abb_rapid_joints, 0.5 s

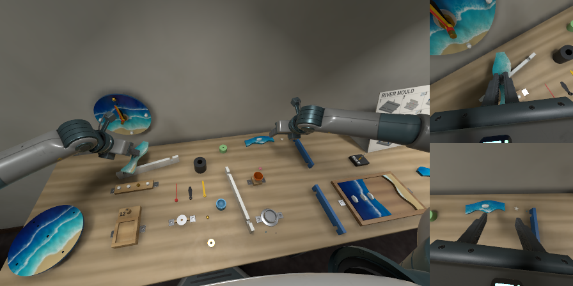R joints 72 66 -91 118 -137 66 74, 622 -401 128, 52 -10 -85, -18 -98 1, 74. L joints 59 56 -70 122 -127 72 44, 607 245 148, 45 -18 -88, -37 -93 0, 12. Torso joints 828. Base. Camera 132 -13 700, 65 -10 -76, -16 -99 0
T_ROB_R: MoveAbsJ [71.7,66.3,-91.3,117.7,-137.1,65.6,73.6], vmax, fine, tool0;
T_ROB_R: g_MoveTo 73.6;
T_ROB_L: MoveAbsJ [59.2,55.7,-70.3,121.9,-127.5,71.9,43.7], vmax, fine, tool0;
T_ROB_L: g_MoveTo 12.2;
Set_torso [828.3];
Set_base [0.0,0.0,0.0];

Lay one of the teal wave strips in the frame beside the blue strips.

T_ROB_R: MoveAbsJ [69.5,59.2,-91.9,109.2,-137.6,57.2,64.2], vmax, fine, tool0;
T_ROB_L: MoveAbsJ [59.1,55.8,-70.3,122.1,-127.5,71.8,43.7], vmax, fine, tool0;
T_ROB_L: g_MoveTo 0.3;
